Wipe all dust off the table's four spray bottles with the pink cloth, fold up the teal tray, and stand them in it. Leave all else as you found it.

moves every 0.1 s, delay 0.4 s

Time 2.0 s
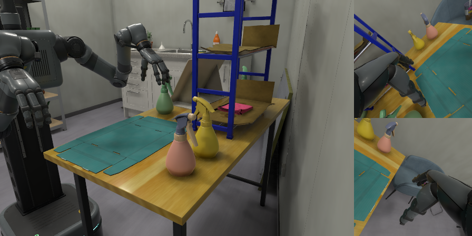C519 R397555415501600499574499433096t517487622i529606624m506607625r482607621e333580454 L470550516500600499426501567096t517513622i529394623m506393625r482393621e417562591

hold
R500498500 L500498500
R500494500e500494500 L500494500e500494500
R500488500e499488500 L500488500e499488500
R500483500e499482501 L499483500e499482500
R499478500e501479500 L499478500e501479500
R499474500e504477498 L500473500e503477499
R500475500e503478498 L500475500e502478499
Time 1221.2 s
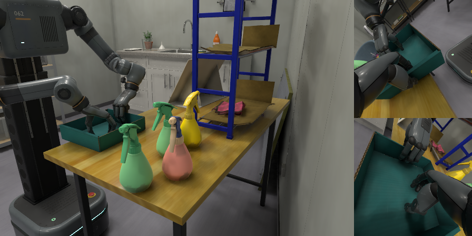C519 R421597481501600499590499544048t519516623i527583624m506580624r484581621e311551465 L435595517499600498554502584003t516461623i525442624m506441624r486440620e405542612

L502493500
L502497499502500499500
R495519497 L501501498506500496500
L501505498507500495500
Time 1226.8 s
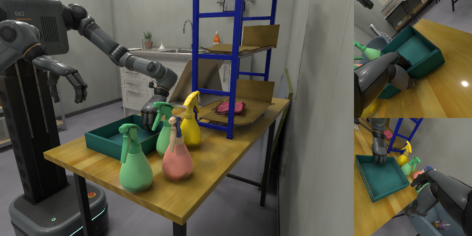C519 R415547435506600500600494494064t516506623i527587625m506587624r484587621e310544451 L468596494500600501556500583009t516464623i525439625m506438624r486437620e425531575

L500481500m500493500
L500477500r500498500
L500474500499500500500
L500476500
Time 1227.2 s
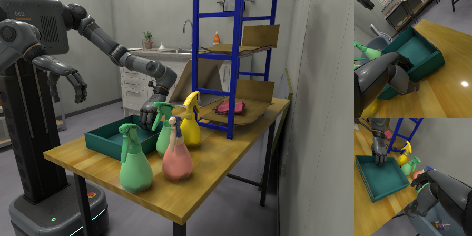C519 R415547435506600500600494494064t516506623i527587625m506587624r484587621e310544451 L468593494500600501556500583042t517482623i526424624m506423624r485423621e426531576

L500485500
hold
hold
L500500500
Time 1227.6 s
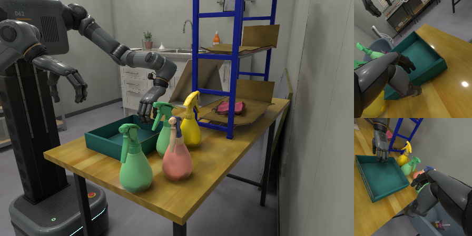C519 R414547436506600500600494494064t516506623i527587625m506587624r484587621e310544451 L468583494500600500556500583052t517487623i527419624m506419624r484419621e427529579

L500498500
L500490500
L500480501500499500500
L499471508500494500500
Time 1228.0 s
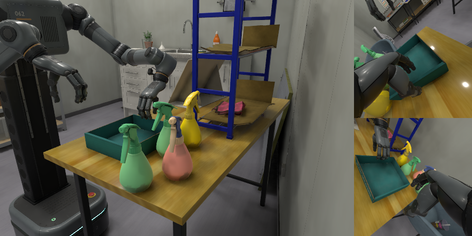C519 R415547436506600500600494494064t516506623i527587625m506587624r484587621e310544451 L468581494500600500556500583052t517487623i527419624m506419624r484419621e427529579

L498467518500487500500
L498466530499479500500
L497467538498473500500
L496469542498471500500
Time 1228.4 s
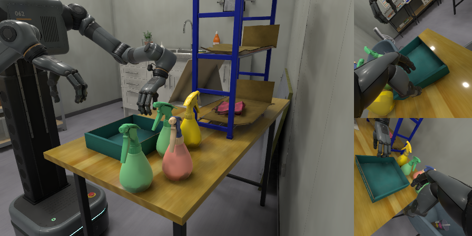C519 R415547435506600500600494494064t516506623i527587625m506587624r484587621e310544451 L468574494500600500555500584052t517487623i527419624m506419624r484419621e428528580

L495471540498471501500
L496471539499471501500e476506539
R500500499 L496471539499471500500
L496471540499471500500
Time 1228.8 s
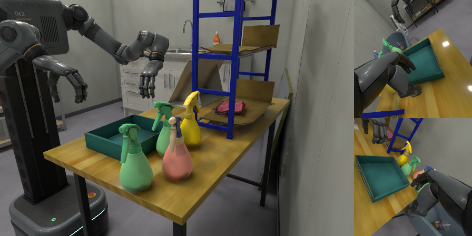C519 R415547436506600500600494494064t516506623i527587625m506587624r484587621e310544451 L466558510501600498519502598052t517487623i527419624m506419624r484419621e422532603

L496471540499472501500
L496471540499471501500
L497472538499472500500
L498477531500477500500
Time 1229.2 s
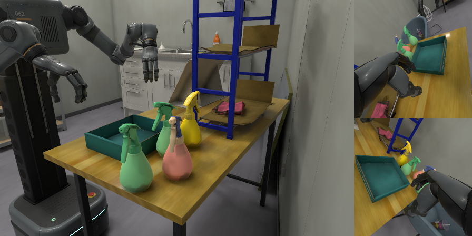C519 R415547435506600500600494494064t516506623i527587625m506587624r484587621e310544451 L465547525502600496481505598052t517487623i527419624m506419624r484419621e414534616

L498484523500484500500
L499492512500492500500
hold
L501501500501499501500
